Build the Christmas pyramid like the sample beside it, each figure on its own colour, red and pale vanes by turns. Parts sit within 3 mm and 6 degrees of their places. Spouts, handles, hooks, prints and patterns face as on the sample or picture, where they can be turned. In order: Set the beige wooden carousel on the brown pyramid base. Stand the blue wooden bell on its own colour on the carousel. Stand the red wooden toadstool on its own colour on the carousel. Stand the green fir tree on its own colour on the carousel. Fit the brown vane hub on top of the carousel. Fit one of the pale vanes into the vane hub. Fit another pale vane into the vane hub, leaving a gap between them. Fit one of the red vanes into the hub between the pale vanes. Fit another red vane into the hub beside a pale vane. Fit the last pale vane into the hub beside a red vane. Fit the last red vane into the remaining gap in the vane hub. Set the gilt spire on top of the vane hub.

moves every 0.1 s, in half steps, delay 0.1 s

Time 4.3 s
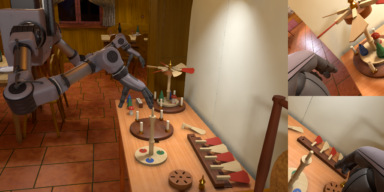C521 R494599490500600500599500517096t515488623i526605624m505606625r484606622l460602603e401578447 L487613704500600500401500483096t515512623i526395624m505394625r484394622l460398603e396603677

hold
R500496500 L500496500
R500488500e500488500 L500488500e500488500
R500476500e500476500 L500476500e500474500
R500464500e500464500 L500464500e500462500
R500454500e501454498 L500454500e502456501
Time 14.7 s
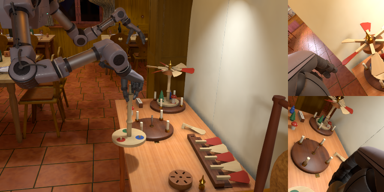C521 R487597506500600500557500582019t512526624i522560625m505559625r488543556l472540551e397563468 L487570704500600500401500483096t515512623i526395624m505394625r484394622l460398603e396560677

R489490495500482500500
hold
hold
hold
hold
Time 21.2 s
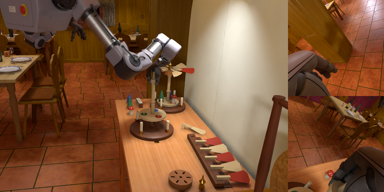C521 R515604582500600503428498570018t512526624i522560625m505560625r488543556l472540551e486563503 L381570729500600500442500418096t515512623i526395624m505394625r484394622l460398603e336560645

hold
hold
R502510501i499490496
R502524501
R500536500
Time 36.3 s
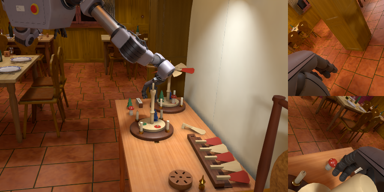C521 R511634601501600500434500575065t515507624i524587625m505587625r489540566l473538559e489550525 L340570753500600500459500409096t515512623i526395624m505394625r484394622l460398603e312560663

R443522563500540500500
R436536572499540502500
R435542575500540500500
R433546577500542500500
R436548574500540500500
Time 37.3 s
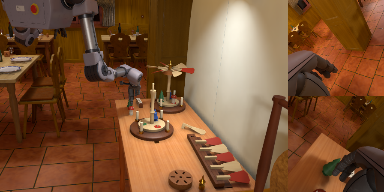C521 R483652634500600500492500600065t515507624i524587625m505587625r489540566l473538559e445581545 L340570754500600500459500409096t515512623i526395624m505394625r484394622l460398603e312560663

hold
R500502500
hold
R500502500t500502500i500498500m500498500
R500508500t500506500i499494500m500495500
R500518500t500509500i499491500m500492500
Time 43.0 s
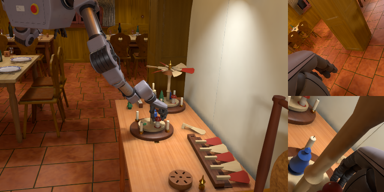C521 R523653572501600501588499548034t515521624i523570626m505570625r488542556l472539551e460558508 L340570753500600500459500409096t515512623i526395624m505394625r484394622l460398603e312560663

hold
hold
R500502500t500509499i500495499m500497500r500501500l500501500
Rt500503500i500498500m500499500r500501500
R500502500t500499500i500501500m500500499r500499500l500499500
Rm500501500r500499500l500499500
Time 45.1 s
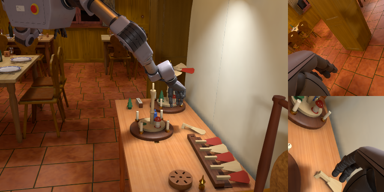C521 R547631576508597477558515580061t515508625i524585626m505585625r489540566l473538559e489536510 L340570753500600500459500409096t515512623i526395624m505394625r484394622l460398603e312560663

R455506593496478507500
R434512589503486505500
R426512585507492504500
R424514580510496503500
R426514581510496503500
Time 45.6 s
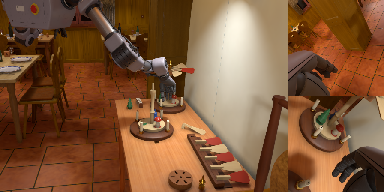C521 R533633600506597478545517588061t515508625i524585626m505585625r489540566l473538559e481556521 L340570753500600500459500409096t515512623i526395624m505394625r484394622l460398603e312560663

R424514580510496503500
R423514582510496503500
R424516580510496503500
R426516581507494504500
R423514582509494505500
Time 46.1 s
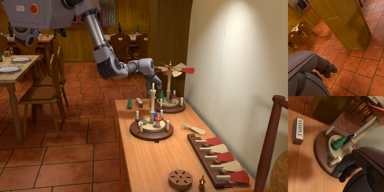C521 R514637621505599486542511590061t515508625i524585626m505585625r489540566l473538559e462573535 L340570753500600500459500409096t515512623i526395624m505394625r484394622l460398603e312560663

R423514582510496503500
R424516579510496503500
R424514580510496503500
R423514582510494503500
R424516579507494504500
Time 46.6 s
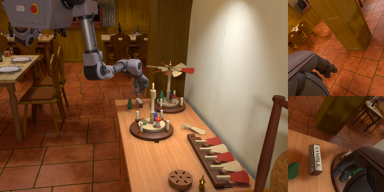C521 R494640643502600494538504593061t515508625i524585626m505585625r489540566l473538559e443582554 L340570753500600500459500409096t515512623i526395624m505394625r484394622l460398603e312560663

R432524572507496504500
R441532562508498502500
R465536538506498502500
R485534517
R499520504
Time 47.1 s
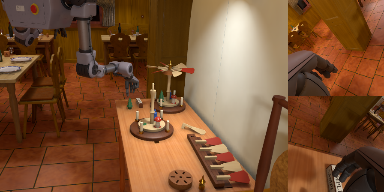C521 R480648658500600500535500594061t515508625i524585626m505585625r489540566l473538559e430583569 L340570753500600500459500409096t515512623i526395624m505394625r484394622l460398603e312560663

hold
hold
R501500498
hold
hold
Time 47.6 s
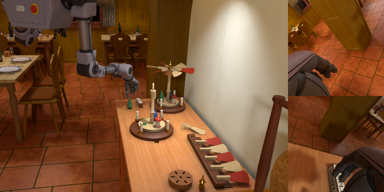C521 R480650658500600500535500594061t515508625i524585626m505585625r489540566l473538559e430583570 L340570753500600500459500409096t515512623i526395624m505394625r484394622l460398603e312560663

R500510500t500503500i500498500m500496500
R500522500t500507500i499494500m500493500
R500536500t500510500i499491500m500490500
R500546500t500511500i499490500m500489500
R498556499t500510500i499490500m500489500
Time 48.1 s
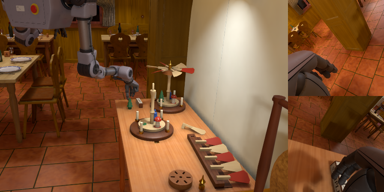C521 R480655658500600500535500594046t515516625i523578626m505576626r489540566l473538559e431583570 L340570753500600500459500409096t515512623i526395624m505394625r484394622l460398603e312560663

R500556500t500510500i499489500m500489500
R500544500t500510500m500494500
R501530498t500504500i499493500m500494500
R500516500t500501499i500498499m500498499
Rt501509497i500496498m500495498r500500499l500500499
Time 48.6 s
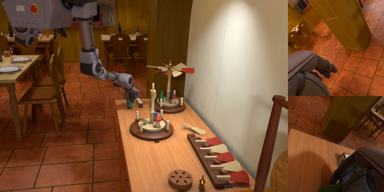C521 R480666658500600500535500594026t515524625i522566626m505565626r489540566l473538559e433582575 L340570753500600500459500409096t515512623i526395624m505394625r484394622l460398603e312560663

Rt501514496i500495498m500494497r500500497l500500497
Rt501511497i500496499m500495498
Rt500509498r500500497
Rr500500497l500500498
R500498500l500500498
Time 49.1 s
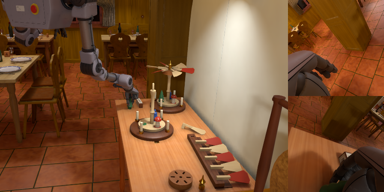C521 R480666658500600500535500594023t515527624i522565625m505565625r489540562l473538556e433582575 L340570753500600500459500409096t515512623i526395624m505394625r484394622l460398603e312560663

R500486500r500500497l500500498
R501472496500502500500l500501498
R505462483500514500500r500501497l500501498
R508460465500526500500
R511468453500534500500t501509498i500495499m500494497r500501498l500501498
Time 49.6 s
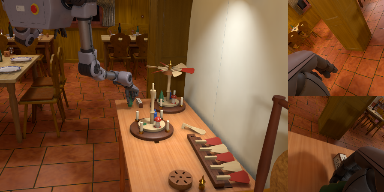C521 R481660656500600500541500591023t515527624i522565625m505565625r488540558l473539553e432583572 L340570753500600500459500409096t515512623i526395624m505394625r484394622l460398603e312560663

R514476450500538500500t501511498m500493497r500501499
R514480450500540500500t501512497i500494499m500492497r500501499
R514480448500540500500t501513497r500501499l500501499
R514480448500538500500r500501499
R514480448498540499500
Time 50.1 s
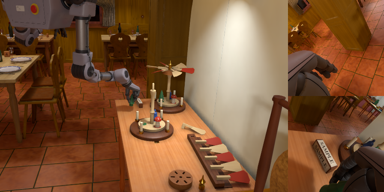C521 R484654643500600501569500573022t515527624i522565625m505565625r488542556l472540551e426583560 L340570753500600500459500409096t515512623i526395624m505394625r484394622l460398603e312560663

R514482450498540499500r500501500
R514482450500538500500
R514482448500538500500
R514480448500538500500t501508498i500496499m500494498
R514480450500538500500t501510498i500495499
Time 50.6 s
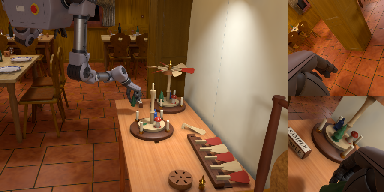C521 R487649629500600500590500544022t515527624i522565625m505565625r488543556l472540551e423582552 L340570753500600500459500409096t515512623i526395624m505394625r484394622l460398603e312560663

R514480450498540499500t501511497m500493497
R514482450498540499500t501510498
R514480450500540500500t501511497
R514480448500540500500t502513497i500494498m500492497
R514480448498540499500t502512497i500495498m500493497
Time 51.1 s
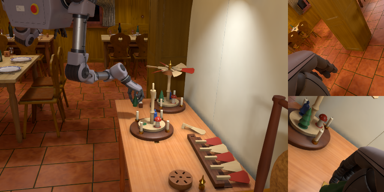C521 R491644616500600501599500510022t515527624i522565626m505564625r488543556l472540551e423581546 L340570753500600500459500409096t515512623i526395624m505394625r484394622l460398603e312560663

R514482450498538499500t502513497i500494498m500492497
R514486448498538499500t501513497
R516490449500538500500
R518494451500540500500t501511497i500495499m500493497
R518498451498540499500t500509498i500496499m500494498
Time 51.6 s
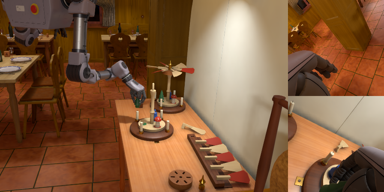C521 R495640603500600501597500475022t515527624i522565625m505564625r488543556l472540551e426580541 L340570753500600500459500409096t515512623i526395624m505394625r484394622l460398603e312560663

R517504453498538499500
R518510451500540500500t500508498
R520514452500540500500
R520516452498538501500
R520520452498538501500
